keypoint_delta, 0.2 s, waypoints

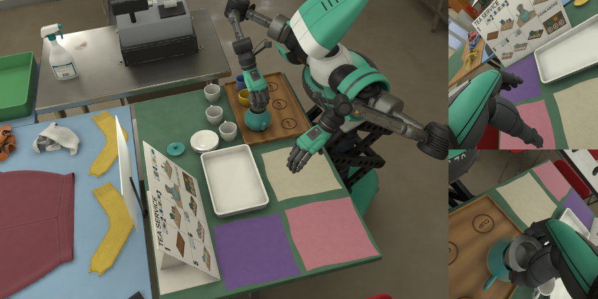R 55 1132 1324, -3 99 15, 46 15 -87, 61, tips 15 11 124, 21 85 125, 4 87 125, -12 85 122, -27 83 109. L 184 1069 934, 0 100 -1, 90 0 43, 96, tips 15 12 123, 21 -106 124, 4 -106 125, -13 -107 122, -28 -104 102. Base. Camera 1282, -5 73 68, 100 7 0

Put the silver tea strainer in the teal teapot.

R501511500506502487492498512t501512499i500494500m500496500r500498500 L500499500501499501501500501 B500500500
